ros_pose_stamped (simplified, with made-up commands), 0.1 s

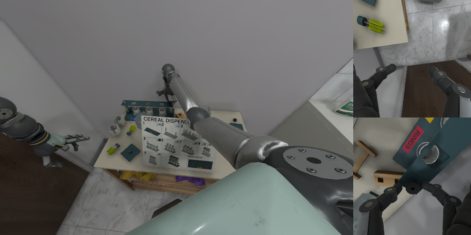R 738 -266 151, -1 -1 -100, 97 26 -1, 37, tips 0 -28 145, 23 103 128, 0 26 147, -23 103 128. L 555 333 174, 0 0 -100, -74 68 0, 60, tips 0 40 145, 23 -103 129, 0 -38 147, -23 -102 129. Base. Head -25 48. Camera 128 -32 711, 60 -28 -75, -42 -91 0
right_pose: {position: {x: 0.7377, y: -0.2662, z: 0.1505}, orientation: {x: 0.609, y: 0.793, z: -0.006, w: 0.001}}
right_gripper: {position: 0.0371}
right_thumb: {thumb_x: 0.0000, thumb_y: -0.0283, thumb_z: 0.1454}
right_index: {index_x: 0.0230, index_y: 0.1031, index_z: 0.1284}
right_middle: {middle_x: 0.0000, middle_y: 0.0265, middle_z: 0.1468}
right_ring: {ring_x: -0.0230, ring_y: 0.1033, ring_z: 0.1284}
left_pose: {position: {x: 0.5545, y: 0.3332, z: 0.1742}, orientation: {x: -0.403, y: 0.915, z: 0.001, w: 0.000}}
left_gripper: {position: 0.0603}
left_thumb: {thumb_x: 0.0000, thumb_y: 0.0397, thumb_z: 0.1447}
left_index: {index_x: 0.0230, index_y: -0.1025, index_z: 0.1291}
left_middle: {middle_x: 0.0000, middle_y: -0.0383, middle_z: 0.1467}
left_ring: {ring_x: -0.0230, ring_y: -0.1022, ring_z: 0.1290}
base: {forward: 0.0000, left: 0.0000, turn_left: 0.000}
head: {pan: -0.434, tilt: 0.839}

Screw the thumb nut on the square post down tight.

right_pose: {position: {x: 0.7370, y: -0.2666, z: 0.1504}, orientation: {x: 0.412, y: 0.911, z: -0.002, w: 0.001}}
right_gripper: {position: 0.0376}
right_thumb: {thumb_x: 0.0000, thumb_y: -0.0284, thumb_z: 0.1453}
right_index: {index_x: 0.0230, index_y: 0.1032, index_z: 0.1283}
right_middle: {middle_x: 0.0000, middle_y: 0.0266, middle_z: 0.1468}
right_ring: {ring_x: -0.0230, ring_y: 0.1043, ring_z: 0.1284}
left_pose: {position: {x: 0.5543, y: 0.3332, z: 0.1744}, orientation: {x: -0.403, y: 0.915, z: 0.002, w: 0.001}}
left_gripper: {position: 0.0614}
left_thumb: {thumb_x: 0.0000, thumb_y: 0.0401, thumb_z: 0.1447}
left_index: {index_x: 0.0230, index_y: -0.1017, index_z: 0.1299}
left_middle: {middle_x: 0.0000, middle_y: -0.0386, middle_z: 0.1467}
base: {forward: 0.0001, left: 0.0000, turn_left: 0.000}
head: {pan: -0.431, tilt: 0.839}
